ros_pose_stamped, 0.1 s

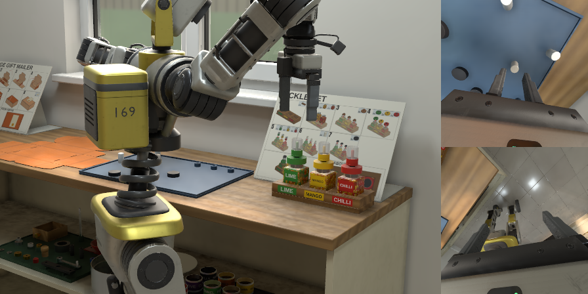R 279 -197 1179, 0 0 -100, 0 -100 0, 110. L 221 657 930, 0 0 -100, 76 65 0, 35. Base. Camera -405 -1454 1427, 37 90 -23, 93 -37 1
right_pose: {position: {x: 0.2791, y: -0.1969, z: 1.1795}, orientation: {x: -1.000, y: 0.001, z: -0.001, w: 0.001}}
right_gripper: {position: 0.1100}
left_pose: {position: {x: 0.2211, y: 0.6572, z: 0.9303}, orientation: {x: -0.420, y: -0.908, z: -0.001, w: 0.001}}
left_gripper: {position: 0.0346}
base: {forward: 0.0000, left: 0.0000, turn_left: 0.000}

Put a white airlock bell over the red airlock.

right_pose: {position: {x: 0.2791, y: -0.1968, z: 1.1795}, orientation: {x: -1.000, y: 0.001, z: -0.001, w: 0.001}}
left_pose: {position: {x: 0.2211, y: 0.6572, z: 0.9093}, orientation: {x: -0.420, y: -0.908, z: 0.000, w: 0.001}}
base: {forward: -0.0001, left: 0.0000, turn_left: 0.000}
